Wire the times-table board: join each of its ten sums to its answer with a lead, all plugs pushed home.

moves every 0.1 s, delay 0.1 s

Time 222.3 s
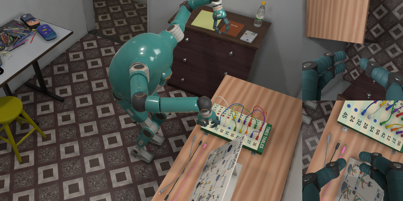C547 R579808498528591530596473491022t500480645i512519647m488519647e492760497 L625780680530586460420546538022t500520645i512481646m488481647e572774752

R493564491522499487500
R496566495519499488500
R498564497515499490500e508530495
R500549500509500494500
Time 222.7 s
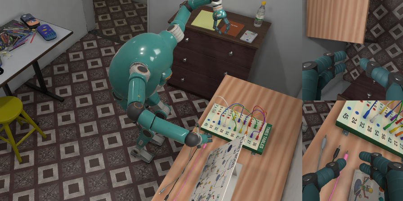C547 R576835495543570557590459482022t500480645i512519647m488519647e486773494 L625780680530586460420546538022t500520645i512481646m488481647e572774752

R501529503504500497500
R500513503
hold
hold
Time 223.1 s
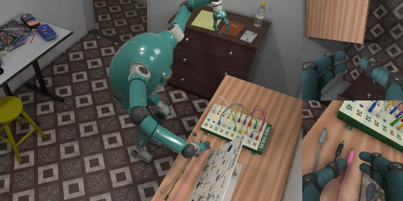C547 R576846496546565561588457479022t500480645i512519647m488519647e489780493 L625780680530587460420545538022t500520645i512481646m488481647e572774752

R503504504t500503500i500496500m500496500e500506500
R506509508t500504499i500497499m500496499e502511499
R505512509t500503500i500497500m500497500e503511499
R505511508t500505499i500496499m500496499e502507500
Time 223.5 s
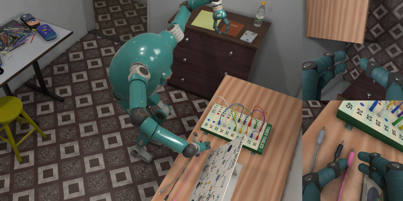C547 R578849498546565561588457480016t500483645i512516646m488516646e489783493 L625780680530587460419545538022t500520645i512481646m488481647e572774752

R503510506t500499500i500501500m500501500e501507500
R502511504t500504499i500497499m500497499e501508500
R501510502t500502501i500498501m500498501e501508500
R501509501t500503501i500496501m500496501e501509500
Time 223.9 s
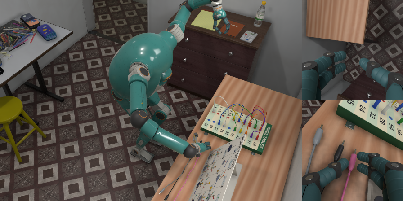C547 R579854500546565561588457480012t500485645i512515646m488514646e490786492 L625780680530587460419545538022t500520645i512481646m488481647e572774752

R500507500t500502501i500497501m500496501e500507500
R500508500t500503501i500495500m500495500e500506500
R500508499t500497501i500494499m500499499e500506500
Ri500494500e500506500
